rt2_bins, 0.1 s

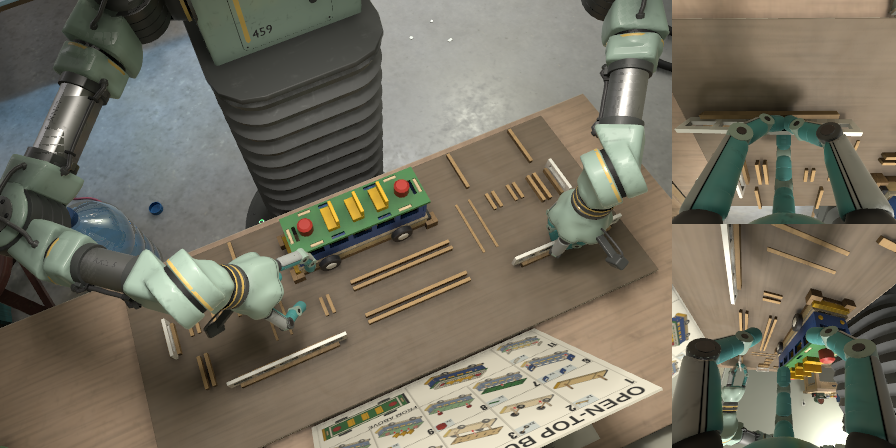R 474 -154 147, -14 49 -86, -95 16 25, 58, tips 0 -37 146, 32 19 147, -32 18 146. L 562 309 48, 0 0 -100, 49 -87 0, 1, tips 0 7 146, 6 -3 145, -11 -7 147. Base. Camera 781 -131 914, -44 9 -89, 38 92 -9

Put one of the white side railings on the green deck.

0 136 120 124 116 123 134 152 128 128 128 128 128 128 128 128 128 128 128 139 128 128 128 249 128 128 128 128 128 128 128 128 128 128 128 128
